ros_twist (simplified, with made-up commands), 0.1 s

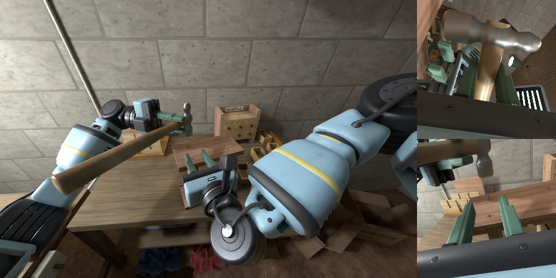R 486 7 1079, 95 32 -4, 32 -95 -1, 34. L 536 45 1152, -37 -93 0, 9 -3 100, 24. Base. Head -4 35. Camera 201 -6 1332, 82 -6 -57, -7 -100 0

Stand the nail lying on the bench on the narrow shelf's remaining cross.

right_twist: {linear: {x: 0.000, y: 0.000, z: 0.000}, angular: {x: 0.00, y: 0.00, z: 0.00}}
right_gripper: {position: 0.034}
left_twist: {linear: {x: -0.003, y: -0.003, z: 0.108}, angular: {x: 0.00, y: 0.00, z: 0.00}}
left_gripper: {position: 0.000}
cmd_vel: {linear: {x: 0.000, y: 0.000}, angular: {z: 0.00}}
head: {pan: 0.00, tilt: 0.00}
